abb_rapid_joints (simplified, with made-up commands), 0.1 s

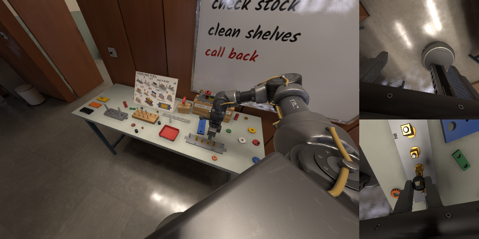R joints 84 59 -115 101 -61 -8 -89, 441 -438 99, 0 1 -100, 64 -77 -1, 22. L joints -27 138 29 105 -70 38 136, 465 429 470, 0 0 -100, 0 -100 0, 110. Torso joints 901. Base. Head -28 46. Camera 121 -38 748, 61 -33 -72, -47 -88 0
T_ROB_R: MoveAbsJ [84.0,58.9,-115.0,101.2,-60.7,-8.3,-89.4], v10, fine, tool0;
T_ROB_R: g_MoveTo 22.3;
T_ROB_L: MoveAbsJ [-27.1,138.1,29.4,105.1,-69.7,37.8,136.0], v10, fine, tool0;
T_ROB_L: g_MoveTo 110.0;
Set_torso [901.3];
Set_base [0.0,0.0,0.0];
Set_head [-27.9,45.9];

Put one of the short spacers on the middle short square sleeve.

T_ROB_R: MoveAbsJ [81.7,58.1,-115.2,99.7,-58.3,-9.6,-90.8], v100, fine, tool0;
T_ROB_R: g_MoveTo 13.2;
T_ROB_L: MoveAbsJ [-26.9,138.1,29.5,105.4,-69.8,37.8,136.2], v20, fine, tool0;
